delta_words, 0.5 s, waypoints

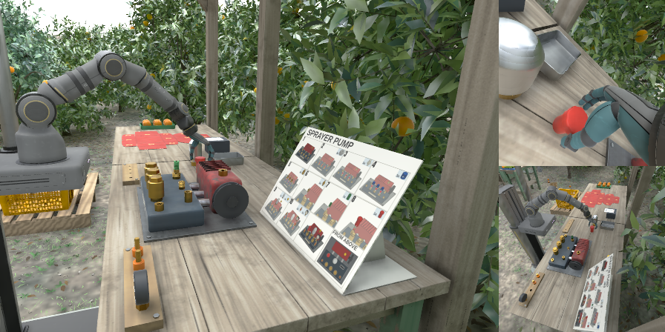R -198 349 1364, -10 99 -2, 98 10 19, 61, tips 13 2 104, 20 76 105, 6 76 105. Base. Camera 412, 1 27 96, 100 -3 0

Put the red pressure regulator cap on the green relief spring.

R down 1 tipaway 0 close 12t500506500i500494500m500494500 B500500500
